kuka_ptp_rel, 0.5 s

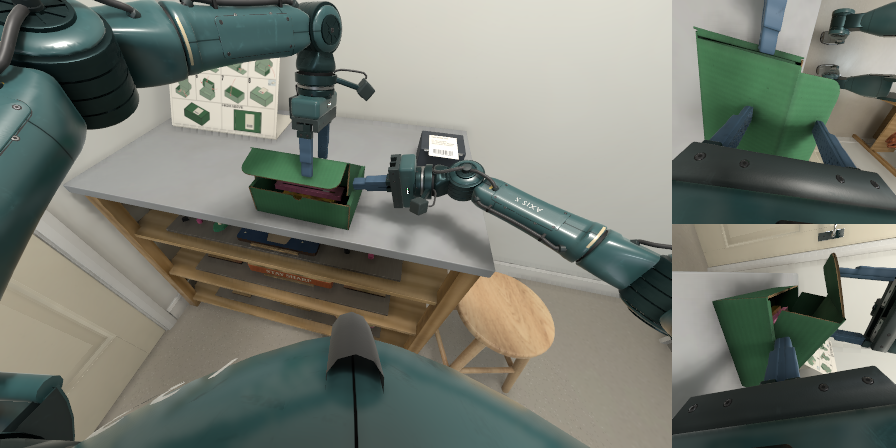R joints 58 39 -67 86 -49 36 12, 552 -24 92, 24 94 -25, -8 28 96, 0. L joints 108 8 -109 56 119 -96 -59, 540 68 156, -17 5 -98, -96 22 18, 84. Torso joints 307. Base. Head 3 47. Camera 109 4 435, 68 4 -73, 5 -100 0

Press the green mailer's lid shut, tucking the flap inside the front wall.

R: PTP_REL {A1 -0.44, A2 -0.35, A3 0.04, A4 -0.66, A5 -0.03, A6 0.10, A7 -0.75}
L: PTP_REL {A1 2.51, A2 8.08, A3 -0.36, A4 18.09, A5 -8.95, A6 15.44, A7 8.89}
L: GRIP(74.2)
